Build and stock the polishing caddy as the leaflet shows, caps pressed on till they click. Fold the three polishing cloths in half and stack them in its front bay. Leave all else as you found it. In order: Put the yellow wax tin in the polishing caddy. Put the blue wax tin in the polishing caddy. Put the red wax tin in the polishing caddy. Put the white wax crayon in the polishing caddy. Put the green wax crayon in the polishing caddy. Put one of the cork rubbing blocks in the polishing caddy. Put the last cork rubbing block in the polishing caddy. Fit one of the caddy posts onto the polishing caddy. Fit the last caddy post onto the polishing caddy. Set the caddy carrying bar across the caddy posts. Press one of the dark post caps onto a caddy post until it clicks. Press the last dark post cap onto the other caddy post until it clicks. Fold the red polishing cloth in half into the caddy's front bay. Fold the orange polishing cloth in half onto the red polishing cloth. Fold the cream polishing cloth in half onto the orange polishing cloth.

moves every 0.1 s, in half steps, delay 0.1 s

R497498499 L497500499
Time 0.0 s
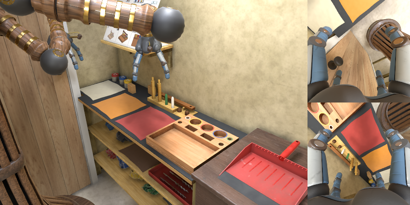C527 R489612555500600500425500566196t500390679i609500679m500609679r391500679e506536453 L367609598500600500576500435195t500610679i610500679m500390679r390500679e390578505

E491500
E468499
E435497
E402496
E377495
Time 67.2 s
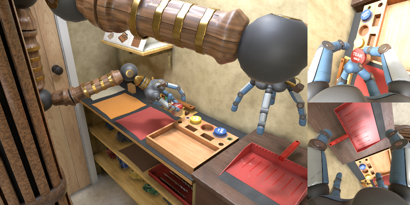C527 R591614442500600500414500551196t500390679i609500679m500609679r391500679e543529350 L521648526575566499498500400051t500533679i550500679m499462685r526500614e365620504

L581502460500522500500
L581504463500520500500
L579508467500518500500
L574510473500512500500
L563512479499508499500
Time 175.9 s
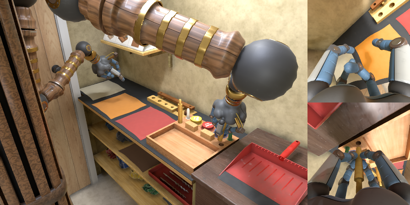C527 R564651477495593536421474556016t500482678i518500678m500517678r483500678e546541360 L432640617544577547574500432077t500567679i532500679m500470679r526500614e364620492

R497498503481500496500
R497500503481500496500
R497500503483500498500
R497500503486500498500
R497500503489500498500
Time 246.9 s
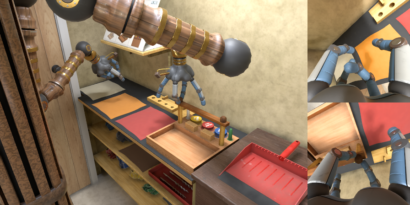C527 R524638527501600501545499589027t500476678i616500677m501522676r385500677e550557427 L432640617544577547574499432077t500567679i532500679m500470679r526500614e364620492

Ri520500488r480500488
Ri516500490m500503502r480500488
Ri514500489m500502501r486500490
Rt500498500i511500491m500503501r490500492
R499494499t500492500m500508500r495500495
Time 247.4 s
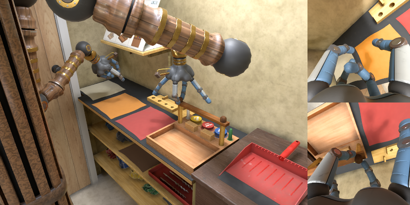C527 R524638527501600501545499589032t500474679i639500663m500526679r360500662e550557427 L432640617544577547574499432077t500567679i532500679m500470679r526500614e364620492

R499488499t500487500i505500496m500513500r497500497
R499476499t500487500m500514500
R497464497t500491500
R498454496r496500497
R500450497e512472505
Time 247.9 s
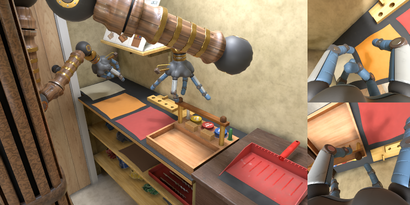C527 R524632527501600501545499590062t500459679i646500657m500541679r362500665e551555426 L432640617544577547574499432077t500567679i532500679m500470679r526500614e364620492

R499464499
R499486499r495500496
R499498499r495500496
Rr496500496
hold
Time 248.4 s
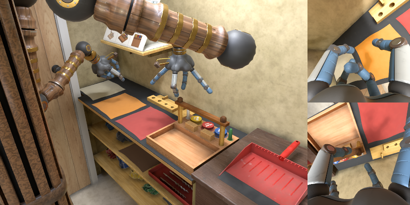C527 R524626527501600501545499589064t500458679i646500657m500542679r356500659e553551427 L432640617544577547574499432077t500567679i532500679m500470679r526500614e364620492

Rt500493502i496500503m500507502r502500501
Rt500473506i486500511m500527506r511500508
Rt500451504i474500517m500550504r522500513
Rt500448499i469500518m500554499r520500512
Rt500461495i476500512m500544494r520500509
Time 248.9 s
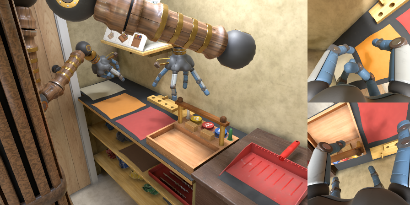C527 R524627527501600501545499589135t500422685i629500670m500576685r374500673e553551427 L432640617544577547574499432077t500567679i532500679m500470679r526500614e364620492

Rt500478495r512500504
Rt500489497
Rt500494499
Rt500498500
Rt500509500i496500500m500497500r503500500 Lt500498500i510500500m500488500r483500532
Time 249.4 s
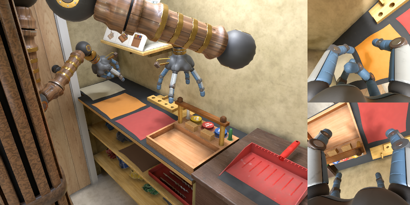C527 R524627527501600501545499589196t500389679i611500678m500609679r390500679e553551427 L432640617544577547574499432077t500567679i532500679m500470679r526500614e364620492

R494498497t500513500i490500500m500491500r509500500 L498498496501504501500t500492500r432500565
R490498496500498500500i487500500m500488500r512500500 L500500494503508503500t500489500
R483498495t500508500i488500500m500489500r511500500 L500500492502514504500t500489500
R479498494500498500500t500505500i488500500m500489500r511500500 L500500489502518504500t500488500
R474500492501496501500t500505500i488500500m500489500r511500500 L501500487503522506500t500488500
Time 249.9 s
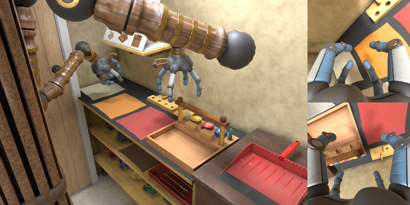C527 R521626527501600501544499590173t500404679i596500679m500596679r404500679e553552427 L433640616546577544568502427077t500555679i541500679m500459679r462500678e364619492

R471500493503496500500t500505500i488500500m500489500r511500500 L502500486504524507500t500488500
R471498493501496499500t500506500i488500500m500489500r511500500 L504500484504526507500t500497498i493500497m500507497r506500498
R469498493500496500500t500507500i488500500m500489500r511500500 L502502483504526507500t500499500i501500500m500499500r499500500
R469498493500494503500t500508500i488500500m500489500r512500500 L502502483504524507500t500498500i501500500m500499500
R470498494501494501500t500509500i488500500m500489500r512500500 L505502483504524507500t500497501r497500501
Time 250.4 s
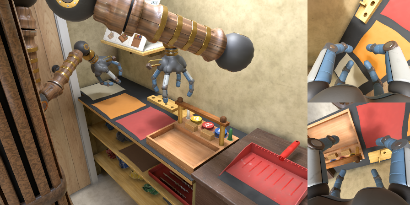C527 R514627525500600502540498592147t500413679i578500679m500579679r420500679e552554427 L434641612550578537549510413065t500545678i539500678m500461678r461500678e363620493

R470500494501496501500t500509500i488500500m500488500r512500500 L505502483505526510500
R469500495501494501500t500509500i488500500m500488500r512500500e499498510 L505504483503526508500
R469498498501494501500t500509500i488500500m500488500r512500500e499496513 L505504483504526507500
R470498500501494501500t500509500i488500500m500488500r512500500e498500511 L505504483504526507500
R470500500501494501500t500511500i488500500m500488500r512500500e495506512 L506502481504526507500
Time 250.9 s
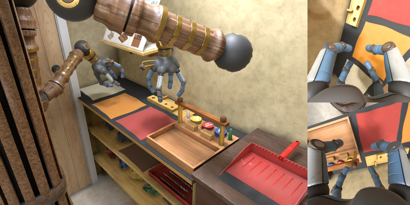C527 R506626525499600503535497594116t500427679i560500679m500562679r438500679e551554428 L435642607552581528525517405064t500542679i541500678m500459679r458500679e364620495

R469500501501492501500t500512500i488500500m500488500r512500500 L508502480504526507500
R470502505501492501500t500512500i488500500m500487500r513500500 L509504481503524508500
R473506508501492501500t500513500i495500500m500489500r511500500 L509504481503524508500
R475512507501492501500t500513500i495500500m500494500r506500500 L509504481504526507500
R476514508501492501500t500513500i497500500m500496500r504500500 L509504481504526507500
